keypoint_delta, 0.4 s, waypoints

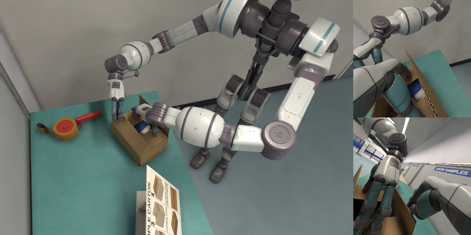R -165 957 714, 1 84 -55, 6 -55 -83, 0, tips 19 54 152, 31 66 155, 6 66 155. L -38 1018 727, -1 100 2, 63 2 -77, 119, tips 25 11 152, 30 -130 153, 6 -131 154. Base. Camera 1137, 9 79 61, 99 -11 0

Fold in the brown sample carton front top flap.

R502531494521512530531516529t502500500i500498499m500499499 L499486497499501506502501497t498496501i500500501m500502501 B500500500
